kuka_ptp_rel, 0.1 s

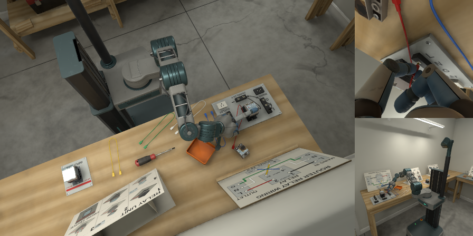R joints 8 90 53 73 -69 47 -134, 410 -433 909, 67 15 -73, -9 99 12, 1, tips 0 -6 155, -23 0 98, 0 13 156, -126 0 136. Torso joints 573. Base. Camera 77 -739 1996, 8 38 -92, 93 -37 -7

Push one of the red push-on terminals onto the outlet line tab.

PTP_REL {A1 -0.29, A2 0.26, A3 0.20, A4 0.05, A5 0.26, A6 -0.10, A7 -0.33}
GRIP(0.0)
